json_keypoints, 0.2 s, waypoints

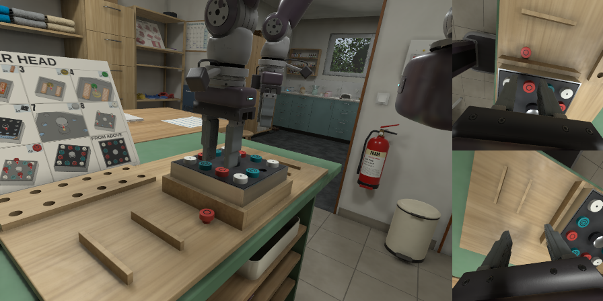R 443 -77 153, 1 1 -100, -58 81 0, 60. L 380 188 121, 0 -1 -100, 100 1 0, 38. Base. Camera 121 534 262, 56 -78 -28, -80 -60 9
{"right": {"points": [442.1, -77.8, 273.1, 466.2, -109.3, 153.0, 419.5, -44.3, 153.2]}, "left": {"points": [380.0, 189.1, 241.1, 408.7, 188.5, 121.1, 351.1, 188.0, 121.2]}, "base": [0.0, 0.0, 0.000]}

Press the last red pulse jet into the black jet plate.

{"right": {"points": [442.0, -76.6, 273.2, 466.1, -108.2, 153.0, 419.4, -43.3, 153.3]}, "left": {"points": [369.6, 222.4, 220.2, 397.9, 222.0, 100.1, 340.3, 221.4, 100.4]}}
